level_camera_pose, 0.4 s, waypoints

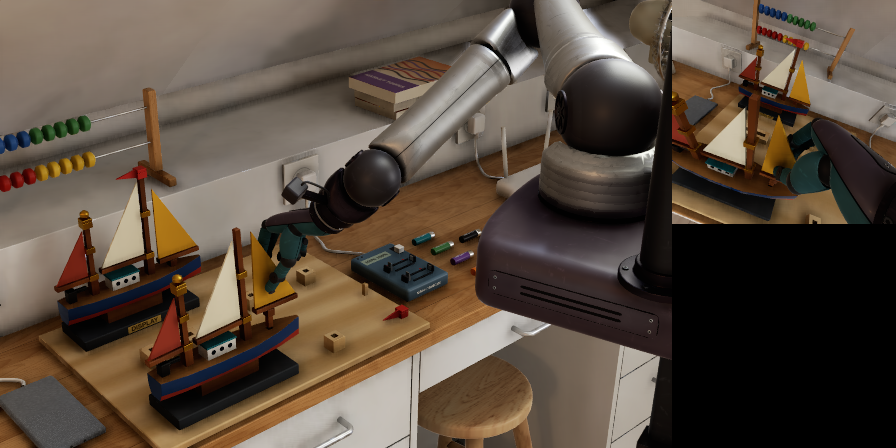R -104 732 1284, -32 93 -19, -62 -5 79, 0, tips 15 40 124, 24 53 125, 6 54 125, -10 42 56, -22 41 51. Base. Camera 891, 0 45 90, 100 1 0
R474683571468593481438495579000t500500500i500500500m500500500r500500500l500500500 B500500500

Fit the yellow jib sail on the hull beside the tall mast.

R474684571t502514495i498494498m500493497r499499501l501499501 B500501500
